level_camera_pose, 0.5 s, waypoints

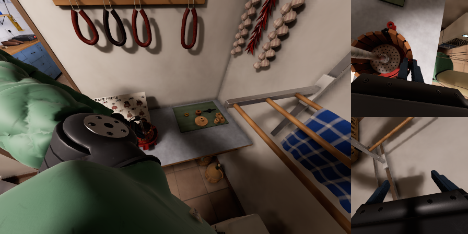R 619 -20 -310, 64 74 18, -1 -23 97, 110. L -221 654 455, 49 86 12, 24 0 -97, 11. Base. Head 46 46. Camera 1619, 0 72 70, 100 0 0
R655495172564574518499477597110 L445664364549586512524500403011 B500500500 E500500

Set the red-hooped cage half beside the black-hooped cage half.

L444666367549586513526500403000 B500500499
